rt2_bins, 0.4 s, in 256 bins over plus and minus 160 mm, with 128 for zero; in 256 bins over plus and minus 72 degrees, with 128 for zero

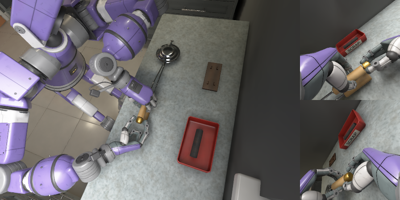R 498 -73 66, -24 97 0, 82 20 -54, 29, tips 15 25 125, 23 69 126, 7 69 125, -10 41 65. L 487 -17 71, 0 -1 -100, -99 -14 0, 18, tips 15 -28 124, 21 -62 126, 4 -61 125, -12 -60 122. Base. Camera 714 -174 633, -35 30 -89, 84 52 -16

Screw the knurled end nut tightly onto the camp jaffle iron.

0 128 128 128 136 93 126 179 128 128 128 128 128 128 128 128 128 128 128 128 128 128 128 128 128 128 245 128 128 128 128 128 128 128 128 128 128 128 128 128 128 128
